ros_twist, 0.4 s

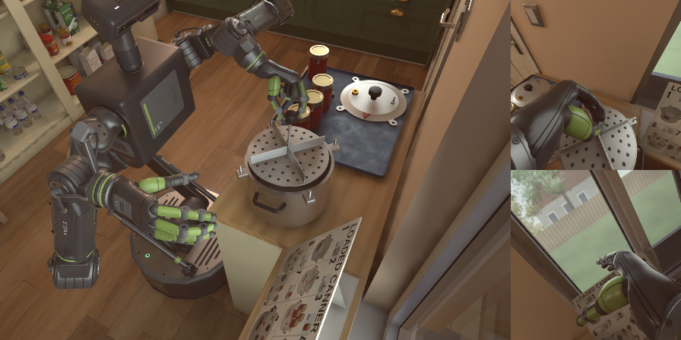R 477 -342 412, 69 68 -25, 72 -66 20, 96, tips 15 -12 123, 21 106 124, 4 106 125, -13 107 122, -28 104 102. L 492 6 316, 38 -44 -81, -76 -65 -1, 19, tips 15 -29 124, 22 -63 125, 5 -63 125, -10 -43 56, -22 -41 51. Base. Camera 737 -608 898, -32 56 -77, 89 45 -4

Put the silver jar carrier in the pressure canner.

right_twist: {linear: {x: 0.000, y: 0.000, z: 0.000}, angular: {x: 0.00, y: 0.00, z: 0.00}}
right_gripper: {position: 0.096}
right_thumb: {thumb_x: 0.000, thumb_y: 0.000, thumb_z: 0.000}
right_index: {index_x: 0.000, index_y: 0.000, index_z: 0.000}
right_middle: {middle_x: 0.000, middle_y: 0.000, middle_z: 0.000}
right_ring: {ring_x: 0.000, ring_y: 0.000, ring_z: 0.000}
right_little: {little_x: 0.000, little_y: 0.000, little_z: 0.000}
left_twist: {linear: {x: 0.000, y: -0.002, z: -0.007}, angular: {x: 0.01, y: -0.05, z: -0.04}}
left_gripper: {position: 0.005}
left_thumb: {thumb_x: 0.000, thumb_y: 0.000, thumb_z: 0.000}
left_index: {index_x: 0.000, index_y: 0.000, index_z: 0.000}
left_middle: {middle_x: 0.000, middle_y: 0.000, middle_z: 0.000}
left_ring: {ring_x: 0.000, ring_y: 0.000, ring_z: 0.000}
left_little: {little_x: 0.000, little_y: 0.000, little_z: 0.000}
cmd_vel: {linear: {x: 0.000, y: 0.000}, angular: {z: 0.000}}
